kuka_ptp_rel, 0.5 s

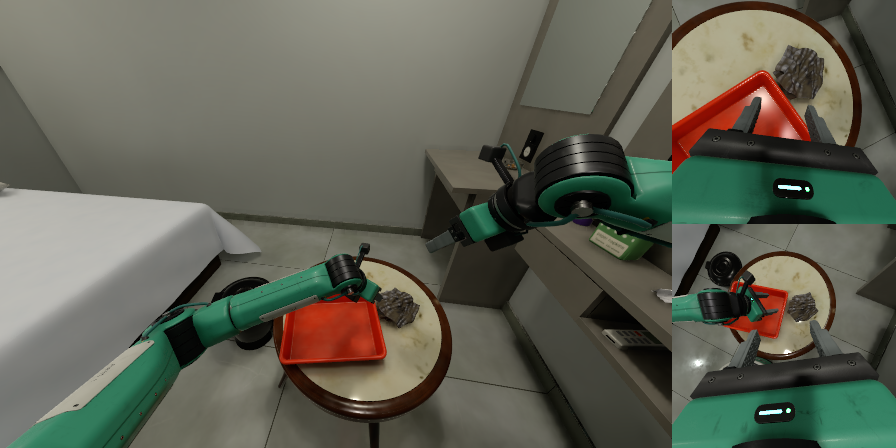R joints 116 65 -87 132 -90 76 45, 497 -221 926, 54 24 -81, 42 -91 1, 74. L joints 60 14 -71 98 -139 72 35, 619 -101 645, 45 -40 -80, -66 -75 0, 65. Torso joints 369. Base. Head 0 32. Camera 144 -2 1182, 85 0 -53, 0 -100 0

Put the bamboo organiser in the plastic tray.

R: PTP_REL {A1 -0.03, A2 0.07, A3 -0.01, A4 -0.01, A5 0.01, A6 -0.04, A7 -0.07}
L: PTP_REL {A1 1.16, A2 13.78, A3 5.80, A4 16.31, A5 7.61, A6 5.57, A7 -0.01}
